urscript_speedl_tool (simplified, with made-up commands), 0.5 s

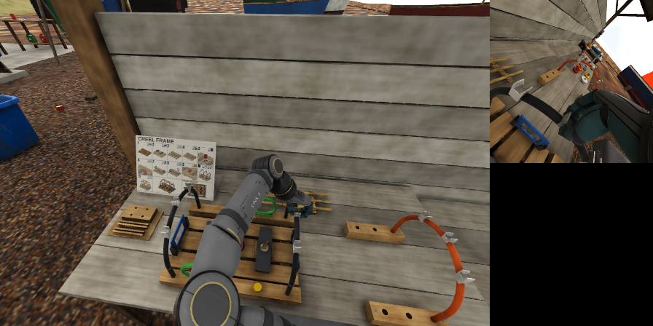R 165 528 376, 0 100 0, 99 0 -14, 13, tips 13 26 104, 20 51 105, 6 51 105. Base. Camera 816, 0 65 76, 100 0 0

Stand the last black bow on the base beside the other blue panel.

speedl(in_tool([0.000, 0.000, 0.026, 0.00, 0.00, 0.00]), a=5)
rq_move(255)
set_thumb([0.000, 0.000, 0.000])
set_index([0.000, 0.000, 0.000])
set_middle([0.000, 0.000, 0.000])
set_base([0.000, 0.000, 0.000])
